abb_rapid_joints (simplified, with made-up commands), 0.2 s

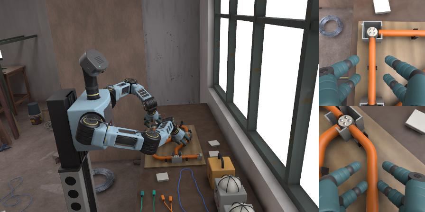R joints 70 -4 -91 70 -129 53 -55, 509 194 44, 39 44 -81, 74 -67 -1, 34, tips 19 -26 131, 19 25 131, -19 15 128, -19 -14 127. L joints 85 72 -97 139 -113 112 65, 323 336 117, 1 52 -85, 100 -1 0, 42, tips 19 29 131, 19 -29 131, -19 -28 131, -19 29 131. Torso joints 690. Base. Camera 391 -1237 832, -1 94 -35, 100 -1 -6
T_ROB_R: MoveAbsJ [69.5,-4.2,-90.6,70.3,-129.0,53.2,-54.8], v10, fine, tool0;
T_ROB_R: g_MoveTo 34.5;
T_ROB_R: Set_thumb [18.6,-25.5,131.3];
T_ROB_R: Set_index [18.6,25.1,131.1];
T_ROB_R: Set_middle [-18.6,15.2,127.7];
T_ROB_R: Set_ring [-18.6,-14.0,127.2];
T_ROB_L: MoveAbsJ [84.9,72.0,-97.2,138.8,-112.9,112.1,65.3], v10, fine, tool0;
T_ROB_L: g_MoveTo 42.0;
T_ROB_L: Set_thumb [18.6,29.2,131.2];
T_ROB_L: Set_index [18.6,-29.0,131.3];
T_ROB_L: Set_middle [-18.6,-28.1,130.5];
T_ROB_L: Set_ring [-18.6,28.8,131.0];
Set_torso [690.2];
Set_base [0.0,0.0,0.0];

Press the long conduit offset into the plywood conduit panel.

T_ROB_R: MoveAbsJ [69.7,-3.8,-90.6,70.9,-128.8,53.5,-54.5], v20, fine, tool0;
T_ROB_R: g_MoveTo 34.8;
T_ROB_R: Set_thumb [18.6,-25.6,131.5];
T_ROB_R: Set_index [18.6,25.5,131.2];
T_ROB_R: Set_middle [-18.6,11.7,127.3];
T_ROB_R: Set_ring [-18.6,-11.0,126.7];
T_ROB_L: MoveAbsJ [85.5,75.8,-96.7,138.0,-113.4,110.6,61.3], v80, fine, tool0;
T_ROB_L: g_MoveTo 42.2;
T_ROB_L: Set_thumb [18.6,29.3,131.2];
T_ROB_L: Set_index [18.6,-29.2,131.3];
T_ROB_L: Set_middle [-18.6,-28.5,130.6];
T_ROB_L: Set_ring [-18.6,28.6,131.1];
Set_torso [688.7];
Set_base [0.0,-0.1,0.0];
